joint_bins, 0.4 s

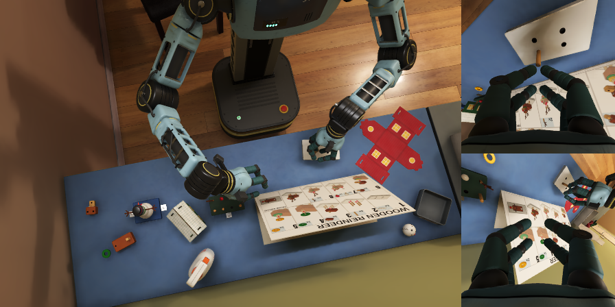R joints 52 40 -31 87 88 -93 -82, 547 -179 965, 10 61 -79, -44 74 51, 19, tips 19 -17 132, 19 17 131, -19 17 131, -19 -17 131. L joints 36 28 -50 110 -141 89 116, 477 63 813, 31 -20 -93, 51 86 -2, 5, tips 18 11 131, 19 -10 131, -19 -10 130, -19 10 130. Torso joints 641. Base. Camera 607 -270 1869, -18 4 -98, 20 98 0

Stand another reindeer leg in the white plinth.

130 131 116 111 108 133 63 42 128 128 128 128 128 128 128 128 128 128 128 128 135 140 138 140 147 141 115 38 128 128 128 128 128 128 128 128 128 128 128 128 128 128 128 128
